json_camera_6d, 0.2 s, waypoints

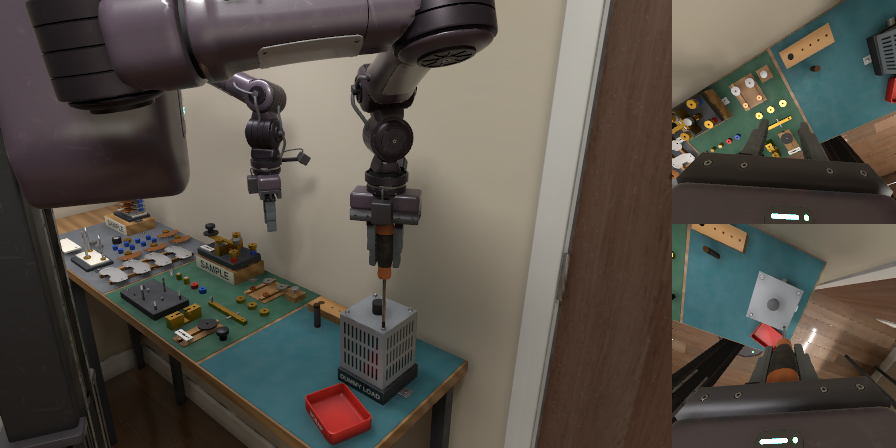R 83 59 833, 2 93 36, 96 8 -25, 29. L -153 -4 1143, 1 93 36, 24 34 -91, 44. Base. Camera 647, -1 -93 -36
{"right": {"position": [0.083, 0.059, 0.833], "rotation": [0.265, -0.349, 0.899, 0.964, 0.079, -0.253], "gripper": 0.029}, "left": {"position": [-0.153, -0.004, 1.143], "rotation": [0.970, -0.101, 0.222, 0.243, 0.345, -0.907], "gripper": 0.044}, "base": [0.000, 0.000, 0.000]}

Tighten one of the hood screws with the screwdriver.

{"right": {"position": [0.084, 0.061, 0.834], "rotation": [0.674, -0.272, 0.687, 0.739, 0.227, -0.634], "gripper": 0.000}, "left": {"position": [-0.154, -0.004, 1.143], "rotation": [0.970, -0.100, 0.222, 0.243, 0.345, -0.907], "gripper": 0.044}, "base": [0.000, 0.000, 0.000]}
